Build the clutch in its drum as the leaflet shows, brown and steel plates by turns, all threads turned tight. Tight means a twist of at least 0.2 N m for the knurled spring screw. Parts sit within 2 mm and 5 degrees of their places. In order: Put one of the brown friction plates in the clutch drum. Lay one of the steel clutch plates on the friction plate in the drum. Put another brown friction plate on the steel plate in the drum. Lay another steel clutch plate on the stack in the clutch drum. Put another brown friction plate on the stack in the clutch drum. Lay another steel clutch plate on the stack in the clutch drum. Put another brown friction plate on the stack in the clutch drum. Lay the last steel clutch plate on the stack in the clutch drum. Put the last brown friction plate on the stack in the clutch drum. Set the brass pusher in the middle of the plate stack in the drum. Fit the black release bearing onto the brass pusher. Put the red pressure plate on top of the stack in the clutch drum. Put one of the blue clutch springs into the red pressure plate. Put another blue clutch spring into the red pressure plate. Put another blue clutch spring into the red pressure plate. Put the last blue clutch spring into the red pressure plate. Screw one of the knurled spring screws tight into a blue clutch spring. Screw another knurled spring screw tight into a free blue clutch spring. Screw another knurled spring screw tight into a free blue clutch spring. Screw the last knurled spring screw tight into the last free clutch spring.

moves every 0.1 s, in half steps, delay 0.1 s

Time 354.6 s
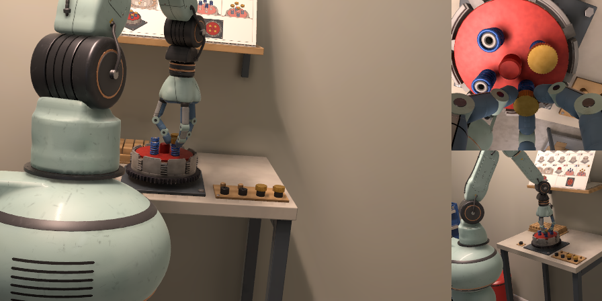C513 R480577594500600500597500476020t500481646i516507646m485509646e457448544

R500500500499618498500
R499500498499618498500
R499500498500618500500
R500500500500620500500
R500500500500592500500
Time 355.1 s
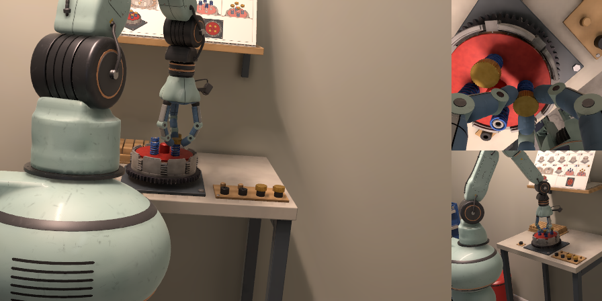C513 R480577594500600500532500405020t500481646i516508646m484509646e457448544

R500500500500546500500
Rt501507497i490497496m508491495
Rt501506498i492498497m506492496
Rt501506498
R500494500500494500500t500503499i496498498m504496498
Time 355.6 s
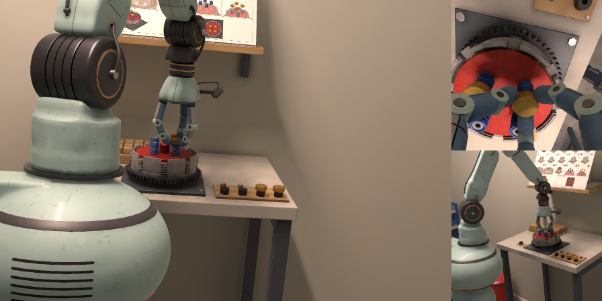C513 R480577594500600500479500402021t500481646i515508646m483508646e457448544

R500486500500488500500t500501500i500499500m501501500
R500482500500462500500t500498500i502500500m499502500
R500480500500420500500t500496500i504501500m498503500
R500486500500392500500t500494500i507504500m495504500
R500494500500384500500t500495500
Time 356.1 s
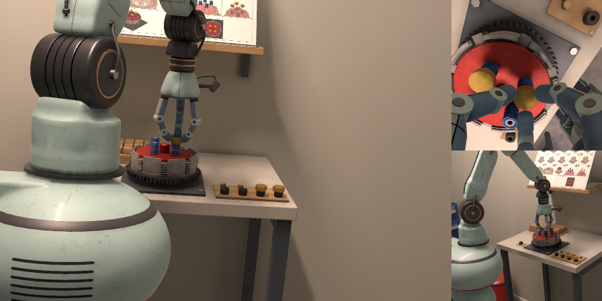C513 R480573594500600500512500401025t500479646i517509646m481509646e456446542

R500500500500380500500m497503500
R500502500499382503500
R500500500499382503500t500499500
R501500502500382500500i500501500
R501500502502382499500
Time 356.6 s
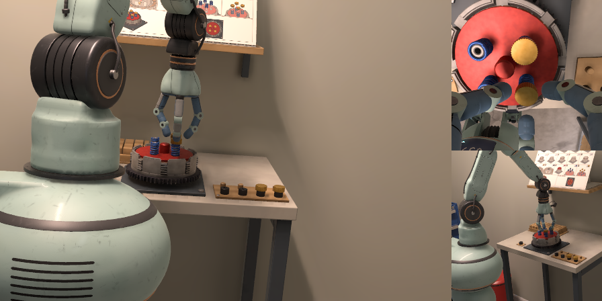C513 R480573594499600499590500456037t500474646i523513647m477513646e456446541

R500500500500378500500
R500500500500380500500
R500500500501382502500
R500500500501382502500
R500500500500380500500
